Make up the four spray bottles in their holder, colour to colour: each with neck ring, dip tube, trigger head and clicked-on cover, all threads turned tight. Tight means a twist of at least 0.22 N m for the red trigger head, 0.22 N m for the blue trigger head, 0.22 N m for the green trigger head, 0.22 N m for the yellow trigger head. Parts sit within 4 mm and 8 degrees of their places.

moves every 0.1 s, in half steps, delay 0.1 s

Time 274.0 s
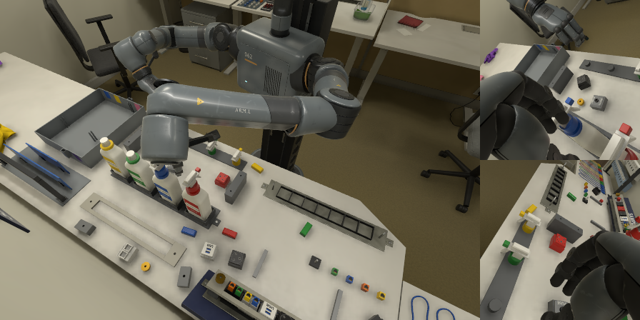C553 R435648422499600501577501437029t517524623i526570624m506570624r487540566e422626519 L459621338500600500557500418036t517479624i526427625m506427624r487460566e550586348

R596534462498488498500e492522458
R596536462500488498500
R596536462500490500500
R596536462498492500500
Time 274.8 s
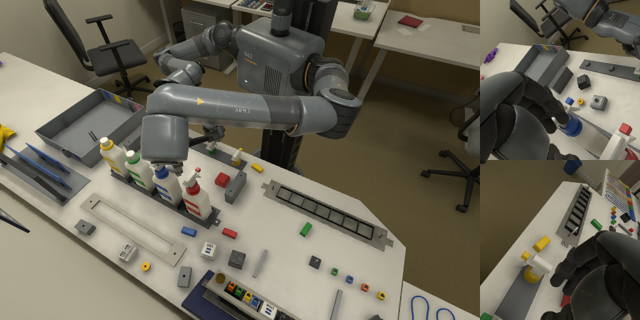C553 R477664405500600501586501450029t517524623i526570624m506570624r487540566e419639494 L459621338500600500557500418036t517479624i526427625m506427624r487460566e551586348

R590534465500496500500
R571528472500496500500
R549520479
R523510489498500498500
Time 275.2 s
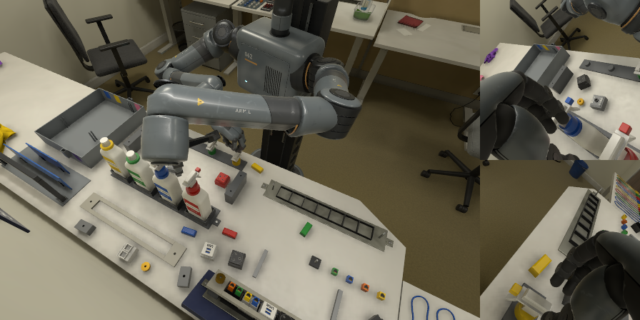C553 R495670399499600501588501453029t517524623i526570624m506570624r487540566e423645479 L459621338500600500557500418036t517479624i526427625m506427624r487460566e551586348

R506502498
hold
hold
hold
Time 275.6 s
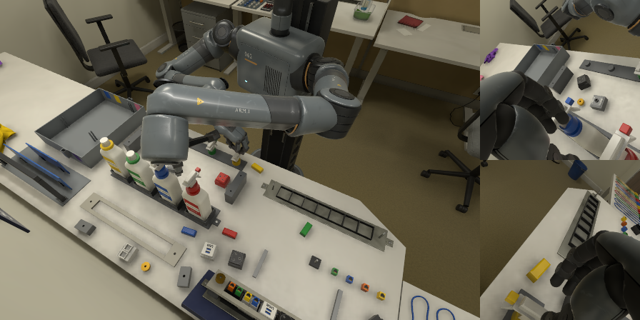C553 R497671398500600500588500453029t517524623i526570624m506570624r487540566e424646476 L459621338500600500557500418036t517479624i526427625m506427624r487460566e551586348

hold
R498520502
R498542502
R498548502
R500542502
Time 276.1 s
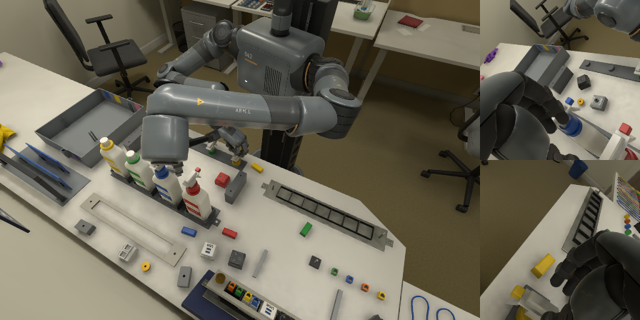C553 R497677398500600500588500453029t517524623i526570624m506570624r487540566e425648478 L459621338500600500557500418036t517479624i526427625m506427624r487460566e551586348

R500526502
hold
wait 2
R500502500t500504500i500496500m500496500
R500504500
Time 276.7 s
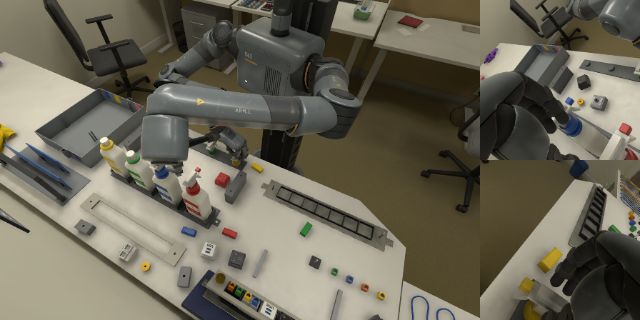C553 R497681398500600500588500452029t517524623i526570624m506570624r487540566e425650480 L459621338500600500557500418036t517479624i526427625m506427624r487460566e551586348

R500504500i500496500m500496500
R500504500t500503500i500496500m500496500
Rt500503500i500496500m500496500
Ri500496500m500496500
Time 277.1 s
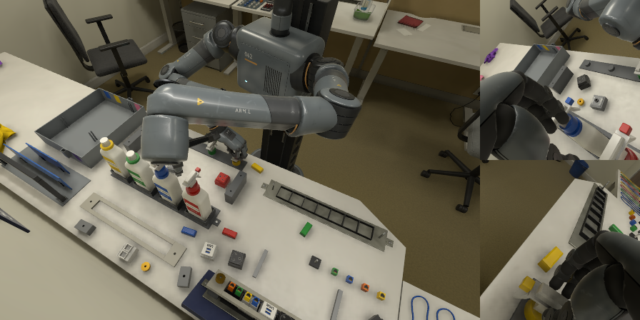C553 R496682398500600500588500452020t517528623i525565624m506565624r487540566e426650480 L459621338500600500557500418036t517479624i526427625m506427624r487460566e551586348

Rt500503500i500495500m500496500
Rt500503500i500495500m500496500
Rt500501500i500501500m500501500
R500498500t500506499i500497499m500498499r500500499
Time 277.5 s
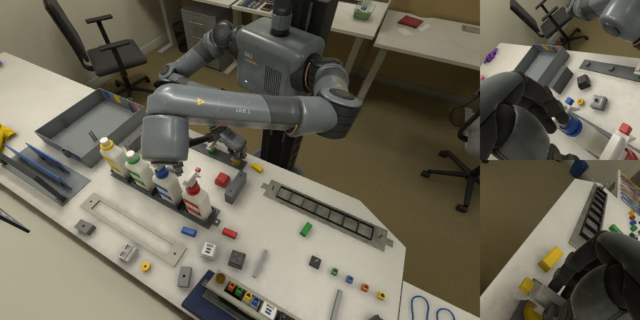C553 R497682398500600500588500452014t517531623i525560625m506561625r487540566e426650480 L459621338500600500557500418036t517479624i526427625m506427624r487460566e551586348

R500478500r500500498
R498454500i500496499m500496499r500500497
R482430497500508500500t501506499i500495499m500495499
R460418494500514500500t501507498r500500498
